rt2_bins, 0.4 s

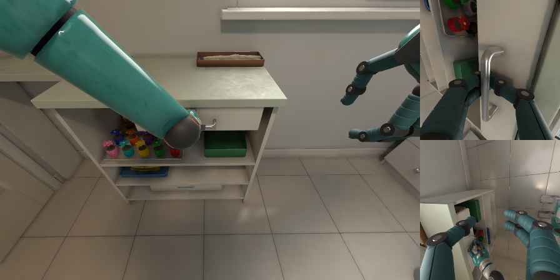R 408 -245 896, 35 -1 -94, -94 1 -35, 49, tips 0 -34 146, 12 33 147, -12 33 146. L 615 53 709, 82 -1 -58, 58 -1 82, 0, tips 0 3 142, 12 -3 145, -12 -3 145. Base. Head 0 44. Camera 190 0 1046, 72 0 -69, 0 -100 0

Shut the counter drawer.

0 128 128 128 128 128 128 153 128 128 128 128 128 128 128 128 128 120 128 129 128 128 128 223 128 137 130 128 120 130 128 120 130 128 128 128 128 128
